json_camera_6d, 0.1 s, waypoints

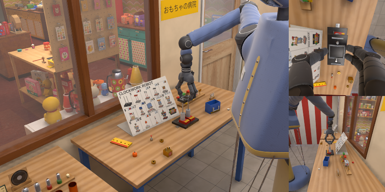R 274 4 1866, 5 91 42, 71 26 -66, 52, tips 0 -38 177, 15 36 178, -15 36 178. Base. Camera 1000, -5 -91 -42
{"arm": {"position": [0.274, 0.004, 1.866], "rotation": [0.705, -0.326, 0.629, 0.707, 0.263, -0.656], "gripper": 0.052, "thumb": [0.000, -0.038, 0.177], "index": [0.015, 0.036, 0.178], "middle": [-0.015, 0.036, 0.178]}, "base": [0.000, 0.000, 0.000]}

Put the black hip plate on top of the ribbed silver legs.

{"arm": {"position": [0.274, 0.010, 1.868], "rotation": [0.705, -0.331, 0.627, 0.708, 0.273, -0.652], "gripper": 0.037, "thumb": [0.000, -0.018, 0.172], "index": [0.015, 0.020, 0.174], "middle": [-0.015, 0.020, 0.174]}, "base": [0.000, 0.000, 0.000]}
